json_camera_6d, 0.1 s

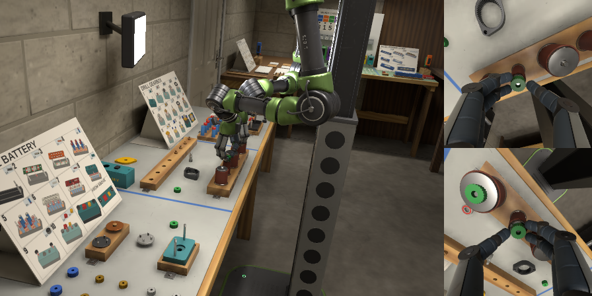R 56 -26 1582, -7 93 36, 60 33 -73, 23, tips 0 -21 145, 12 20 146, -12 19 146. L 21 28 1436, -8 93 35, 68 -21 70, 23, tips 0 22 144, 12 -18 146, -12 -17 146. Base. Camera 648, 8 -93 -36
{"right": {"position": [0.056, -0.026, 1.582], "rotation": [0.799, -0.162, 0.579, 0.597, 0.331, -0.731], "gripper": 0.023, "thumb": [0.000, -0.021, 0.145], "index": [0.012, 0.020, 0.146], "middle": [-0.012, 0.019, 0.146]}, "left": {"position": [0.021, 0.028, 1.436], "rotation": [-0.725, -0.299, 0.620, 0.684, -0.206, 0.700], "gripper": 0.023, "thumb": [0.000, 0.022, 0.144], "index": [0.012, -0.018, 0.146], "middle": [-0.012, -0.017, 0.146]}, "base": [0.000, 0.000, 0.000]}

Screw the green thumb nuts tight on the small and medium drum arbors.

{"right": {"position": [0.056, -0.028, 1.581], "rotation": [0.256, -0.333, 0.908, 0.964, 0.161, -0.213], "gripper": 0.026, "thumb": [0.000, -0.022, 0.145], "index": [0.012, 0.022, 0.146], "middle": [-0.012, 0.021, 0.146]}, "left": {"position": [0.021, 0.026, 1.435], "rotation": [-0.993, -0.109, 0.050, 0.086, -0.349, 0.933], "gripper": 0.025, "thumb": [0.000, 0.022, 0.144], "index": [0.012, -0.021, 0.146], "middle": [-0.012, -0.021, 0.146]}, "base": [0.000, 0.000, 0.000]}
